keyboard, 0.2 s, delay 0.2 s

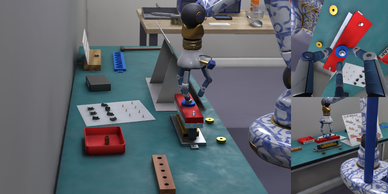R 158 489 1416, 3 100 0, -99 3 -10, 45, tips 0 -30 147, 26 15 147, -26 15 147. Base. Camera 623, 1 34 94, 100 -2 0

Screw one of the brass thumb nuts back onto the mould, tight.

> d31 f1 w27 q3 j1 x1
